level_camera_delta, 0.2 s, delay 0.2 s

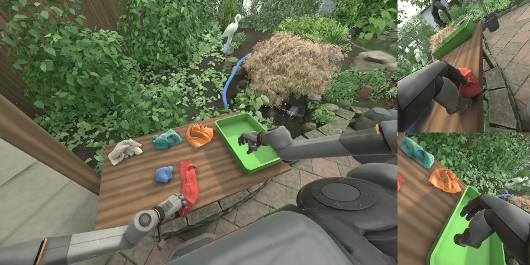R 246 571 421, 0 100 0, -33 0 94, 45, tips 16 16 124, 26 77 125, 6 78 125, -15 78 121. L -95 725 167, 12 98 14, -67 19 -72, 27, tips 17 -26 122, 26 -69 124, 6 -71 124, -14 -68 121. Base. Camera 745, 0 73 68, 100 0 0

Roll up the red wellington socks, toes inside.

R500500500500500500501t500500500i500500500m500500500r500500500 L504499504502500499473t501487498i500510498m500506499r500506500 B500500500
